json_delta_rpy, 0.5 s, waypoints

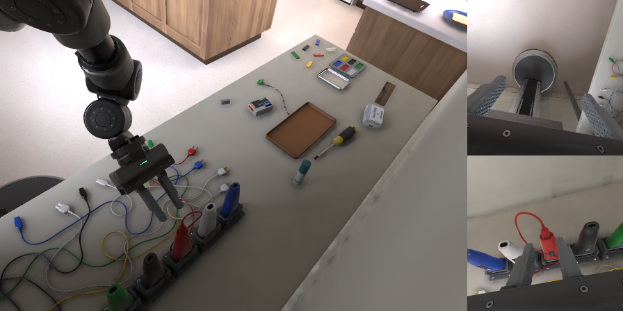R 283 -690 174, 8 -79 -61, -99 -10 0, 31. L 384 -41 442, 0 0 -100, 0 -100 0, 110. Camera 117 -958 735, 50 40 -77, 74 -66 13

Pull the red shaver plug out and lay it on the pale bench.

{"right": {"position": {"x": 2.1, "y": -33.6, "z": -15.0}, "rotation": {"roll": -5.5, "pitch": -0.6, "yaw": 0.0}, "grip": 0.24}, "left": {"position": {"x": 0.5, "y": -0.6, "z": -0.2}}}
